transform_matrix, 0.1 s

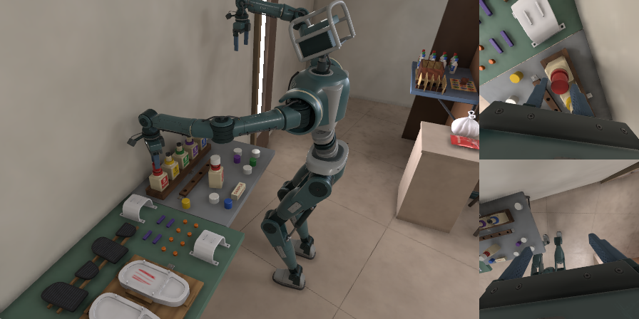R 505 -237 463, 0 0 -100, 0 -100 0, 110. L 562 491 163, 1 0 -100, 78 -63 1, 45. Base. Camera -225 1368 985, 34 -74 -58, -91 -42 1
right matrix: 1.000 0.000 0.000 0.505 0.000 -1.000 0.000 -0.237 0.000 0.000 -1.000 0.463; gripper: 0.110
left matrix: 0.629 0.777 0.011 0.562 0.777 -0.629 0.001 0.491 0.008 0.008 -1.000 0.163; gripper: 0.045
base: 0.000 0.000 0.000

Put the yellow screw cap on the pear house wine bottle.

left matrix: 0.430 0.903 0.011 0.553 0.903 -0.430 0.003 0.496 0.008 0.008 -1.000 0.180; gripper: 0.048
